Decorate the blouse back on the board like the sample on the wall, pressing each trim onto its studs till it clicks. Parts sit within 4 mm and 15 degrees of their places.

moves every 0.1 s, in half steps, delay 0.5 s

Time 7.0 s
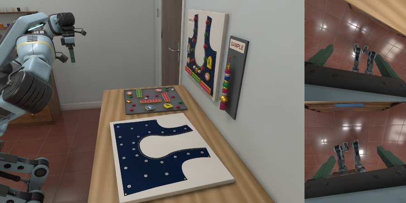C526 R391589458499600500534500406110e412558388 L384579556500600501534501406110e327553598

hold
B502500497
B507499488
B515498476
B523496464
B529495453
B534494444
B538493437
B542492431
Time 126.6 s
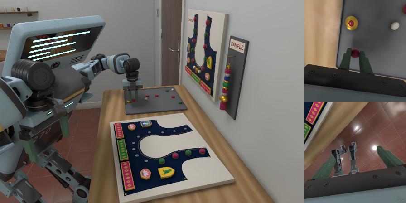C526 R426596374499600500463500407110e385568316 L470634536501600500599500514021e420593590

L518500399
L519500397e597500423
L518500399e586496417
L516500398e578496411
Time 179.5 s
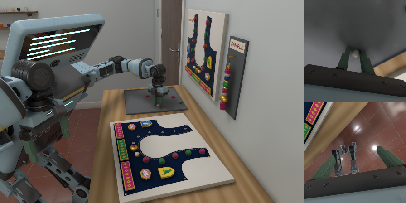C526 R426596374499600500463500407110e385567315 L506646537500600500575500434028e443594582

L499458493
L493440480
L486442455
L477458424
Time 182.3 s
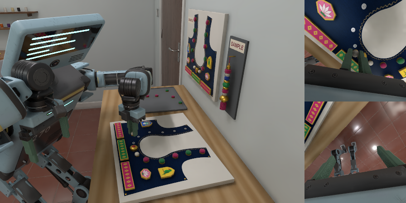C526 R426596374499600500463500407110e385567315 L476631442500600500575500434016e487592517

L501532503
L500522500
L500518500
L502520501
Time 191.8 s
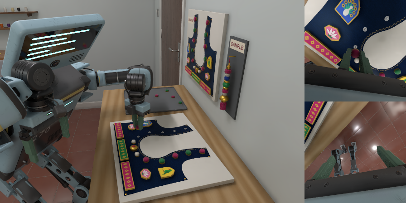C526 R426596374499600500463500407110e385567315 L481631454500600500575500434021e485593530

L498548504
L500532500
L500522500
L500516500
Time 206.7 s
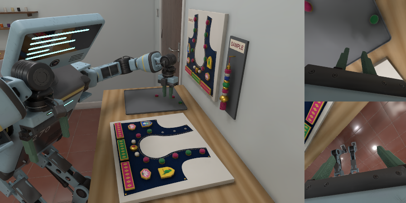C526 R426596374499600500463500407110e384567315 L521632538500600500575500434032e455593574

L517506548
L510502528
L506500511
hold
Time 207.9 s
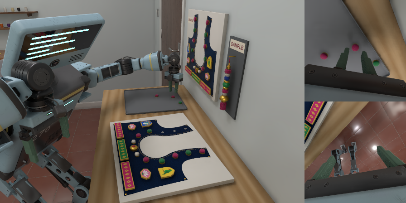C526 R426596374499600500463500407110e384567315 L532639568500600500575500433032e456595574

L500504500
hold
L500500500
L500500500500500500468
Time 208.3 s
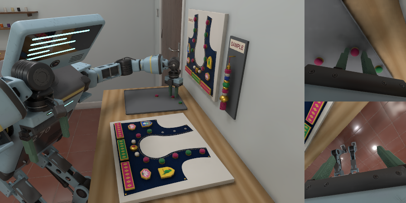C526 R426596374499600500463500407110e385567315 L532645568500600500575500434032e455595574

hold
hold
hold
L500498500
L500484500
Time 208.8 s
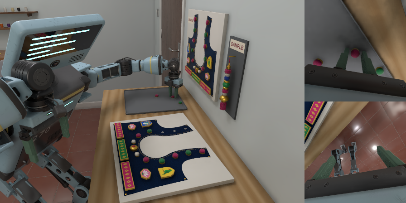C526 R426596374499600500463500407110e385567315 L532646568500600500575500434032e455595574

L501468498
L497450486
L493442469
L488450441
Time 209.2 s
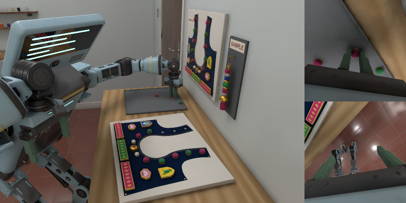C526 R426596374499600500463500407110e385567315 L532646568500600500575500434021e455595574

L483466415
L480482401
L479494398
L480500397
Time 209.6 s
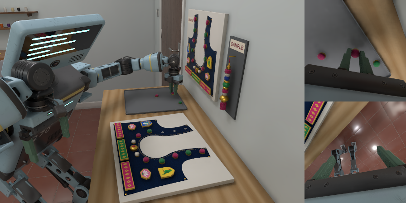C526 R426596374499600500463500407110e385567315 L532638566500600500575500434021e455594574

L480500397
L479500398e524496479
L479500400
L479500398
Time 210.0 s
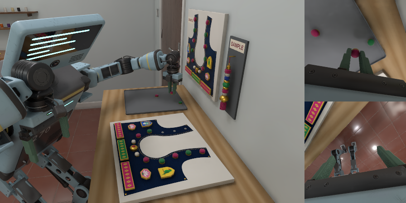C526 R426596374499600500463500407110e385567315 L527631545500600501575500434021e457593573

L480502397
L480500397
L479500398
L479500400e538498449
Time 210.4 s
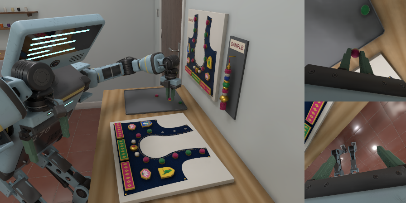C526 R426596374499600500463500407110e385567315 L522631522500600500575500434021e462593568

L479500398e538496444
L479498398e539498436
L479500398e536500433
L480500407
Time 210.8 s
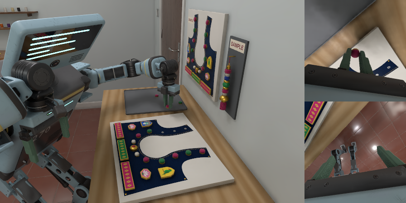C526 R426596374499600500463500407110e385567315 L518631502500600500575500434021e469594561

L483500420
L488500439
L493500460
L495500481
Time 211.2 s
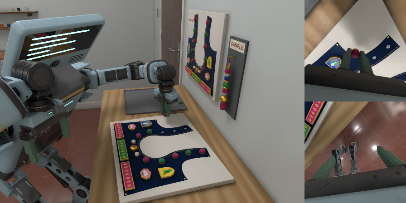C526 R426596374499600500463500407110e385567315 L513631479500600500575500434021e477594548

L498500495
hold
hold
L501526498
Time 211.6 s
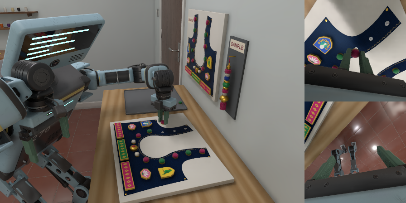C526 R426596374499600500463500407110e384567315 L510631463500600500575500434021e483594535

L501548498
L500546500
L500530500
L500522500
L500518500
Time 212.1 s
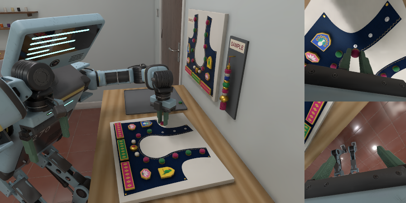C526 R426596374499600500463500407110e384567315 L509631462500600500575500434021e484594533

L500520500
L500526500
L500530500502500501500
hold
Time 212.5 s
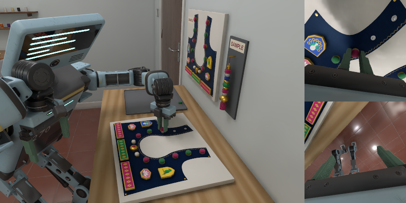C526 R426596374499600500463500407110e384567315 L509641462500600500575500434021e484599534

L500516500
L500500500
L498496499
hold
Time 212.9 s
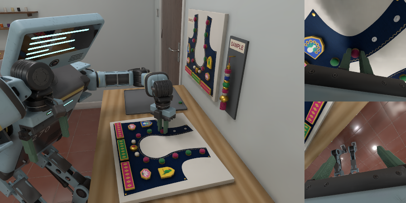C526 R425596374500600500463500407110e384567315 L509642462501600499575499434021e483599534

hold
hold
L500494500
hold
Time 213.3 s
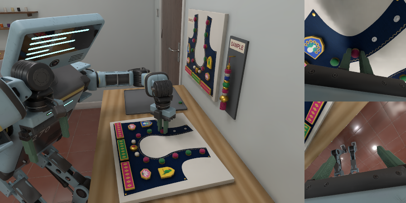C526 R426596374499600500463500407110e384567315 L509642462500600500575499434021e484599534

hold
L498494499500500500510
hold
L500496500
hold
L500494500
L498478499
L504464512500504500500
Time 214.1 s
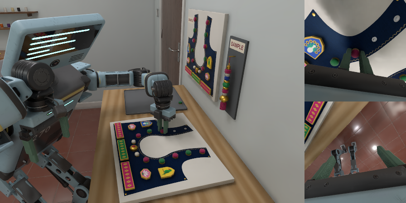C526 R426596374499600500463500407110e384567315 L509641462501600499575499434031e483599534

L513458536500510500500
L523466564499516502500e484478543
L531480587501520503500
L536492597500522500500
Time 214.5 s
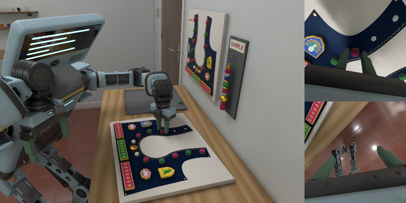C526 R426596374499600500463500407110e384567315 L509640462500600500575499434031e484599534

L535498599500522500500
L537500600500522500500
L539502600500522500500
L537502600500522500500
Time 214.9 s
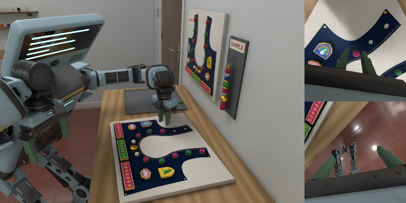C526 R426596374499600500463500407110e384567315 L512632469500600500570500428031e482595539

L537500600501522498500
L537502600501524498500
L537506600500524500500
L537514600502522501500
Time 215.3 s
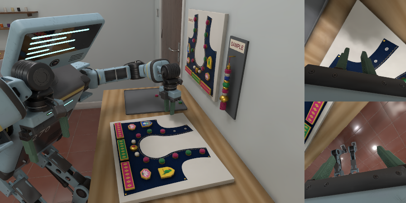C526 R426596374499600500463500407110e384567315 L521631494500600499555500416031e474594554

L536522597503522499500
L533522592501522498500
L530518584500522500500
L526512569500520500500
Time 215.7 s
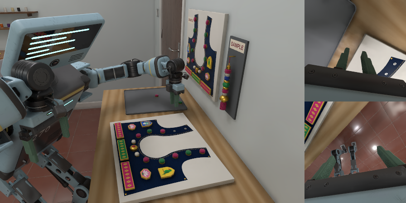C526 R426596374499600500463500407110e384567315 L529632513500600499542499409031e469594560

L519506549501514498500
L511502531501508498500
hold
hold
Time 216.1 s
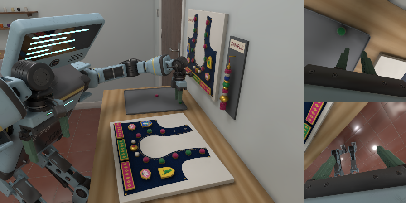C526 R426596374499600500463500407110e384567315 L538636537500600500524500403031e466595564

hold
hold
L500518500e501496503
L501534498
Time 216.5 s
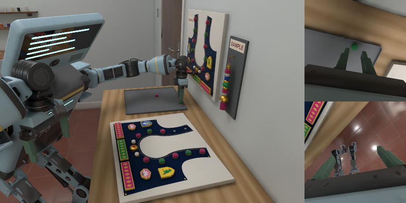C526 R426596374499600500463500407110e384567315 L541637546500600500515500401031e467595564

L500536500
L500532500
L500522500
L500512500
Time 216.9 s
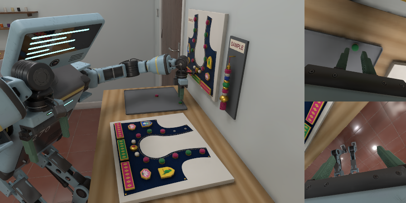C526 R426596374499600500463500407110e384567315 L541637546500600500515500401031e467595564

hold
hold
L500500500500500500468
hold
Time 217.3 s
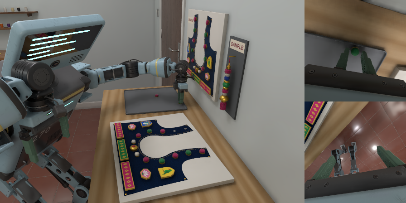C526 R426596374499600500463500407110e385567315 L541645546500600500515500401031e466596564

hold
hold
L500498500
L500484500
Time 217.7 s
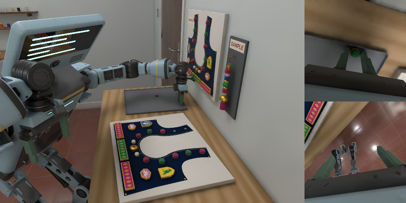C526 R426596374499600500463500407110e385567315 L541646546500600500515500401031e466596564

L499468497
L497452486
L495442470
L490448442
